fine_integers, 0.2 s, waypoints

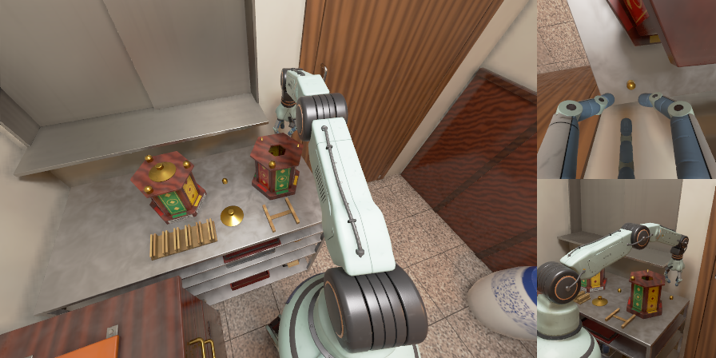R 637 -328 134, 11 -1 -99, 81 58 9, 40, tips 0 -28 147, 24 14 147, -24 14 147. Base. Head -34 51. Camera 32 168 756, 52 -35 -78, -56 -83 0
63700,-32778,13435,13890,26995,642,3992,0,-2825,14688,2386,1414,14698,-2436,1359,14651,0,0,0,-5961,8983

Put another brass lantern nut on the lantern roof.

64426,-32648,10939,8861,28717,433,3990,0,-2821,14692,2377,1407,14703,-2479,1341,14646,-8,2,-1,-5936,8981
